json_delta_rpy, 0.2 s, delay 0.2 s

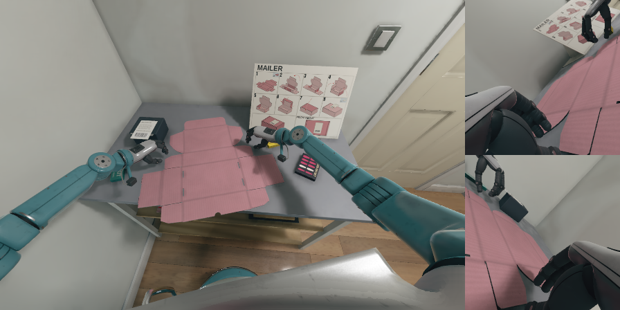R 609 -198 32, 31 28 -91, 68 60 42, 25, tips 15 27 124, 21 66 126, 4 67 125. L 611 187 34, 31 -29 -91, -67 61 -42, 25, tips 15 -27 125, 21 -66 126, 4 -67 126. Base. Camera 134 -15 580, 61 -12 -78, -19 -98 0

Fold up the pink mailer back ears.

{"right": {"position": {"x": 0.1, "y": 0.3, "z": -1.4}}, "left": {"position": {"x": -0.1, "y": -0.2, "z": -1.2}}}
